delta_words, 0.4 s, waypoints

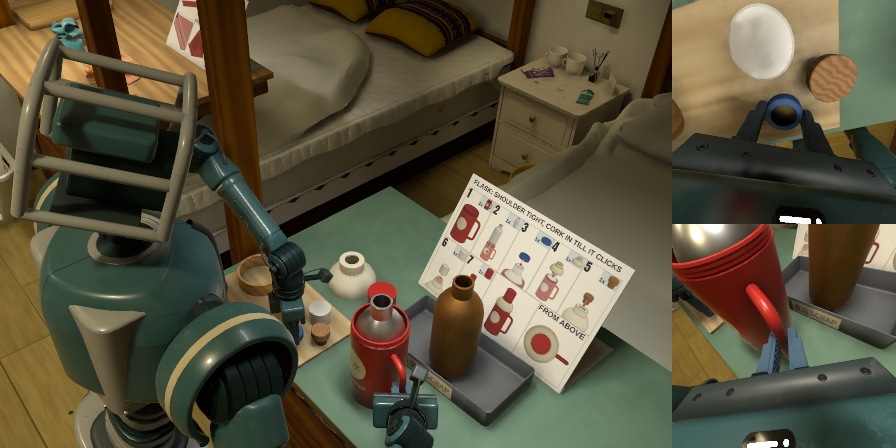R 120 1048 798, 4 50 86, 100 0 -4, 12. L -102 1130 1021, 1 100 -1, 21 -1 -98, 48. Base. Camera 1156, 0 63 78, 100 0 0

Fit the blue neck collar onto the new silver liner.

R down 1 tipaway 0 close 12 L up 30 tipaway 0 close 10 B500500500
